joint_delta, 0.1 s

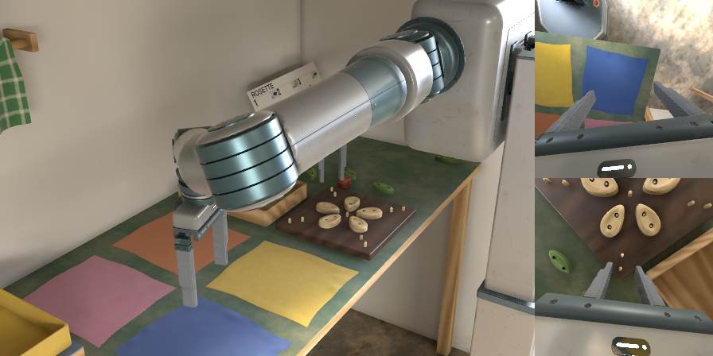R joints 61 52 -92 108 64 -72 106, 506 -300 78, 0 0 -100, 72 69 0, 49. L joints 73 93 -97 134 -106 73 -121, 337 472 222, 0 0 -100, -27 96 0, 128. Torso joints 882. Base. Camera -330 1215 890, 52 -74 -43, -82 -57 -2

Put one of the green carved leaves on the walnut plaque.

R520498502401549524419500
